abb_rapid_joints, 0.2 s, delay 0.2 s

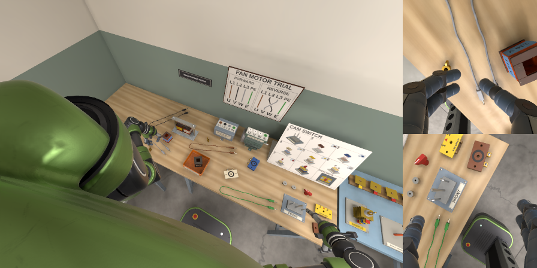R joints 52 -21 123 45 -86 91, 339 -401 197, 22 -14 -97, -80 -59 -10, 126, tips 0 -75 146, 12 74 147, -12 74 147. L joints 58 14 70 39 -90 81, 376 568 76, -1 -1 -100, 78 -62 0, 26, tips 0 22 146, 12 -21 146, -12 -21 147. Torso joints 841. Camera 92 36 983, 46 26 -85, 50 -87 0
T_ROB_R: MoveAbsJ [51.7,-20.9,123.2,45.1,-86.5,91.1], vmax, fine, tool0;
T_ROB_R: g_MoveTo 126.1;
T_ROB_R: Set_thumb [0.0,-74.9,145.6];
T_ROB_R: Set_index [11.5,73.7,146.7];
T_ROB_R: Set_middle [-11.5,73.7,146.7];
T_ROB_L: MoveAbsJ [58.4,13.5,69.8,39.5,-89.5,81.0], vmax, fine, tool0;
T_ROB_L: g_MoveTo 26.0;
T_ROB_L: Set_thumb [0.0,21.9,145.8];
T_ROB_L: Set_index [11.5,-21.0,146.4];
T_ROB_L: Set_middle [-11.5,-21.4,146.8];
Set_torso [840.9];

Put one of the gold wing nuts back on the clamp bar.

T_ROB_R: MoveAbsJ [51.6,-20.9,123.1,45.1,-86.4,91.1], vmax, fine, tool0;
T_ROB_R: Set_index [11.5,73.6,146.8];
T_ROB_R: Set_middle [-11.5,73.6,146.8];
T_ROB_L: MoveAbsJ [63.8,16.4,61.3,36.3,-95.2,64.0], vmax, fine, tool0;
T_ROB_L: g_MoveTo 26.2;
T_ROB_L: Set_thumb [0.0,22.2,145.9];
T_ROB_L: Set_index [11.5,-21.4,146.5];
T_ROB_L: Set_middle [-11.5,-21.3,146.8];
